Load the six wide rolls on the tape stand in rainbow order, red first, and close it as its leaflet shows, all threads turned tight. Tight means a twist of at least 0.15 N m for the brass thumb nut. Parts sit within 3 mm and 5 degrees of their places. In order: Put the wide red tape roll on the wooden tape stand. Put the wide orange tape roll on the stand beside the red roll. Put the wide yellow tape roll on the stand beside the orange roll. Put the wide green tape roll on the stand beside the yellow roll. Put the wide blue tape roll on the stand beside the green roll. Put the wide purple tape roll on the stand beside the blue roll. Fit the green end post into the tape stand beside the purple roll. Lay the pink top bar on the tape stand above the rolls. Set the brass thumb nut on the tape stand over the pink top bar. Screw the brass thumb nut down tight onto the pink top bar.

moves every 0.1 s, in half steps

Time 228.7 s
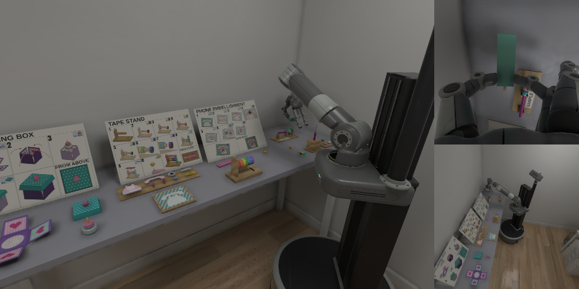C524 R627623640498598522554519418028t500471658i530612668m500522660r470609669e589537536

R457452394512498512500i500499501m500488495r500502499
R455458389508498507500t500509496i500499501m500487494
R452466388501500506500i500497501m500486494
R451470390494500505500t500510496i500500499m500485493
R450474393486498508500i500500499r500499500
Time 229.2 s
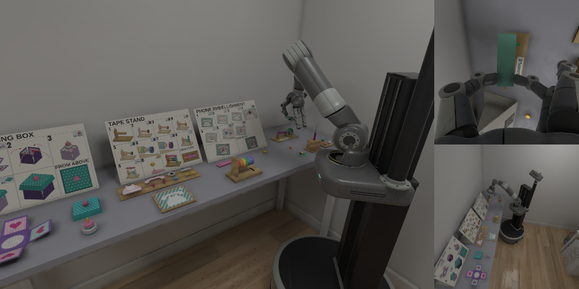C524 R614612610489595528552530420027t500472658i530607670m500522661r470611668e584514505

R445478393480496513500t500511495i500494503m500484492r500498501
R448482398475494518500i500492505r500496502
R449486405470494520500i500492505m500483491r500493504
R449490411465494524500i500492504r500493504
R452492416465492529500i500495502r500493504
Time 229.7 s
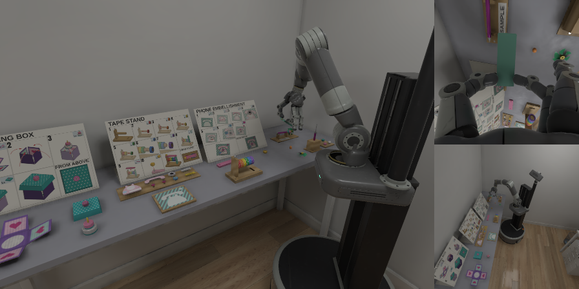C524 R600608582471595505551520417027t500472659i530600674m500522661r470604672e592504491

R456494421464492532500
R458496425462492532500i500498501r500496502
R457498427462494532500
R457500429465494533500
R458502431465494535500i500499500r500498501
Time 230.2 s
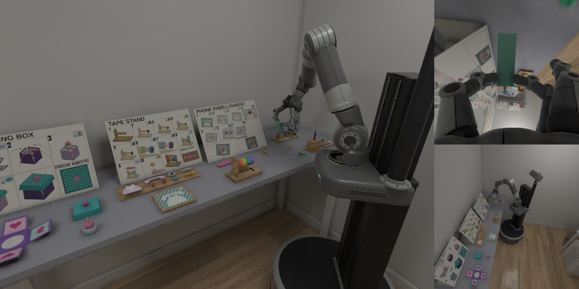C524 R587607560445579474552509415027t500472659i530595676m500522661r470598675e601502496

R456504432465494535500
R455506433465494535500
R455508428465494535500
R452510427467494534500
R449512424469496534500
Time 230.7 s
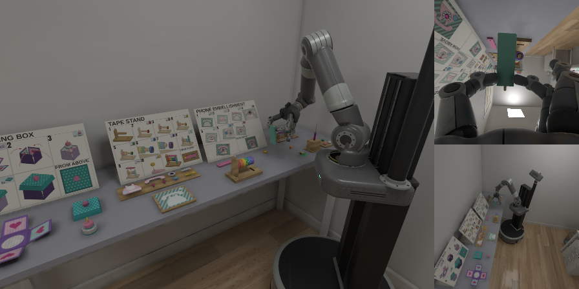C524 R574608540426546451555500417027t500472659i530595676m500522661r470597676e602506507

R443514416477498526500
R437518408487498515500
R429522400
R428526403
R435534413
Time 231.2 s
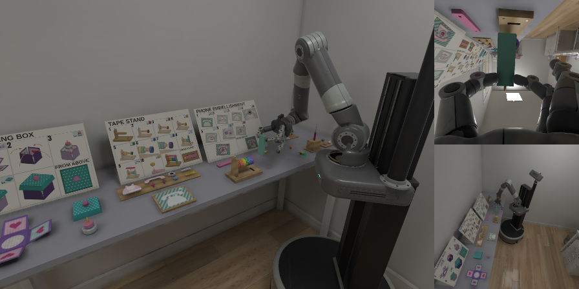C524 R558612517422531446557498418027t500472659i530595676m500522661r470597676e595507502

R445540426
R460540450
R474538470
R486526489
Rt500510495m500484492r500499500
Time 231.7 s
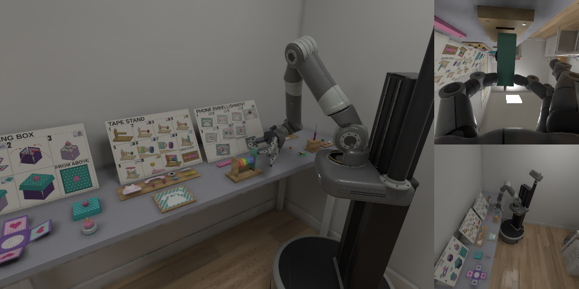C524 R546622502422531445557498418027t500472659i530595676m500522661r470597676e585512500

R500502500t500509496i500499501m500486493
Rt500506497m500490495r500498501
Rm500491496r500498501
hold
R499500498502502499500r500499500
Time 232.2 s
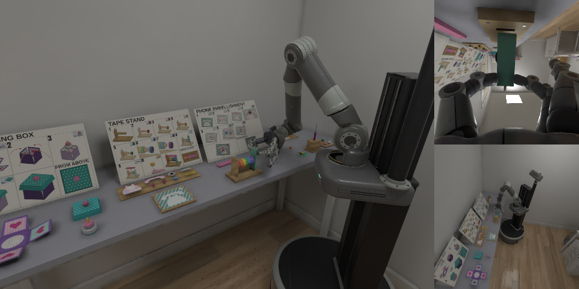C524 R546622502422531446557498418027t500472659i530594677m500522661r470595677e585512500

R495506498503504497500
R493508499505506496500
hold
R498500501
hold
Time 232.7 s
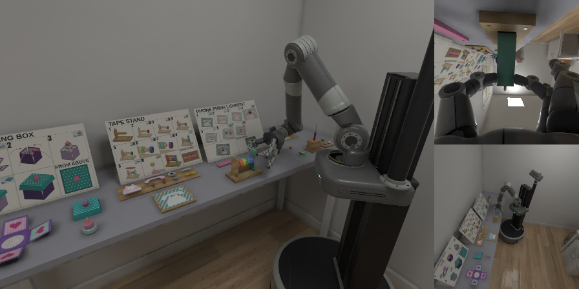C524 R545623502421534449554499416027t500472659i530594677m500522661r470594677e584511497

hold
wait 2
R500502500
R500504500
R500506500
R500510500
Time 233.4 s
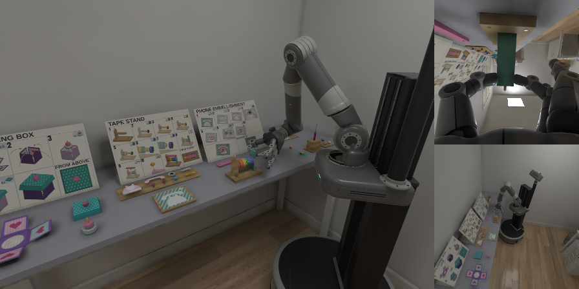C524 R544624502421534449554499416027t500472659i530594677m500522661r470594677e583512498

R500514500
R500514500
R500512500
hold
R500502500
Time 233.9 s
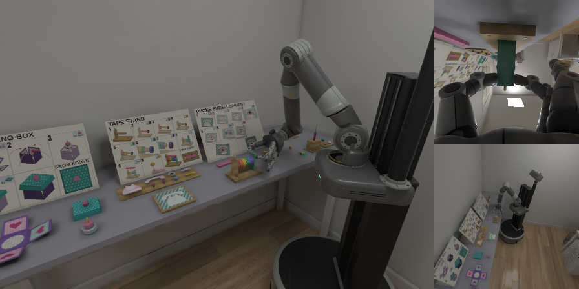C524 R544627502421534449554499416027t500472659i530594677m500522661r470594677e581514500

Ri500501499m500490495r500501500
Rt500505498m500491496
Rt500504498m500493496
Rt500501499i500500501m500497499r500499500
R500500500t500499500i500499501m500501500
Rt500498500m500502500
Rt500496500i500499500m500504500
Rt500492500i500510495m500510500r500510495
Rt500492500i500517491m500511500r500517491
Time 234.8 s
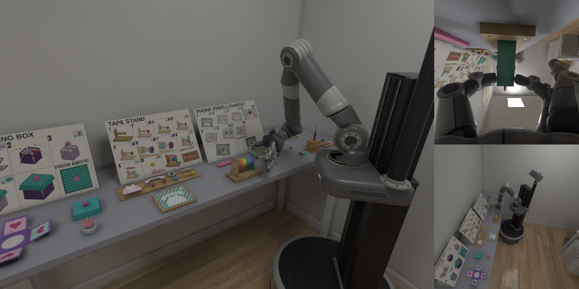C524 R544627502421534449554499416035t500468658i530595676m500527661r470596676e581514500

Rt500502500i500520489m500501500r500517491
R506486504t500501500i500516489m500500499r500516489
R511466510502500499500i500512491r500515489
R516446521515494500500i500505496
R518434531530488500500i500505496r500507494
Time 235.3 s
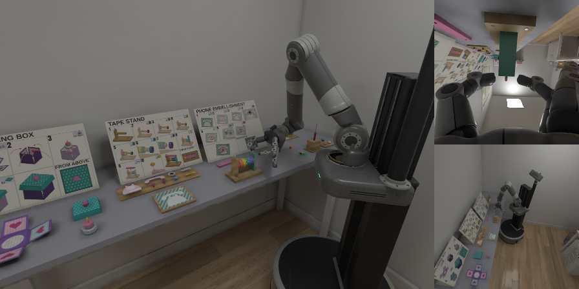C524 R547621504422537449555503417041t500467658i530617664m500531660r470622659e588508495

R512438541544482500500i500505496
R503450545553476500500i500505496
R489468544555470501500i500505496
R479480540554466502500
R465492533553464505500r500501500
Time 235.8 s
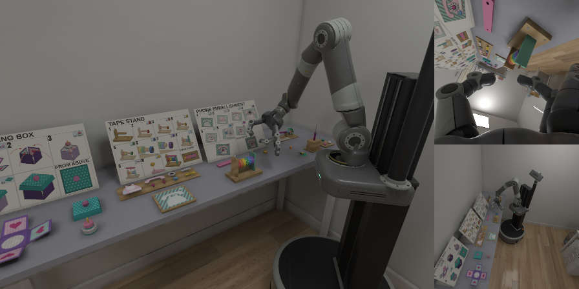C524 R546609516433559454573538443041t500467658i530623658m500531660r470624657e606497482

R451500527551460506500i500502498
R436508518547458507500
R423516510543456507500e451516489
R415524501538456507500e439522490
R410528494535456509500
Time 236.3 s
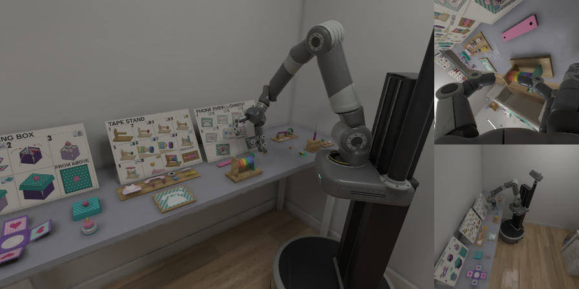C524 R528613520447574458582557498041t500466658i530623659m500531660r470625657e596500479

R415532492530458508500
R426534491525464506500
R446534491518474505500
R466532493510486502500
R485522496505494502500
